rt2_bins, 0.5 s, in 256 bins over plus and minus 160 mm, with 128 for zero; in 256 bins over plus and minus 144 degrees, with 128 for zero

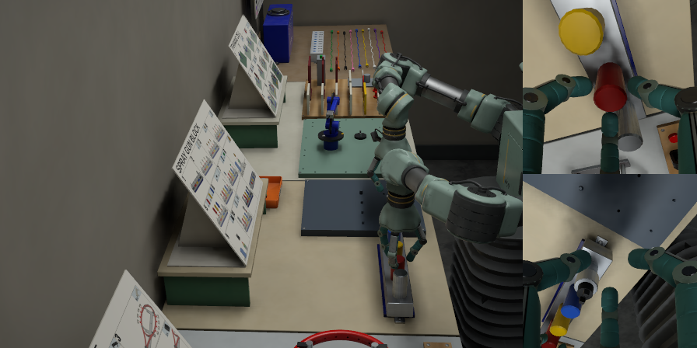R 391 -104 137, 0 1 -100, -100 10 0, 41, tips 0 -29 146, 25 14 147, -25 14 146. L 417 158 90, 0 0 -100, -100 -8 0, 39, tips 0 28 147, 24 -14 146, -24 -14 147. Base. Camera 693 1539 1037, 2 -89 -46, -100 0 -5

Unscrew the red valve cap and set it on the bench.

0 128 129 128 128 128 128 181 128 128 128 128 128 128 128 128 128 128 129 127 128 128 128 185 128 128 128 128 128 128 128 128 128 128 128 128
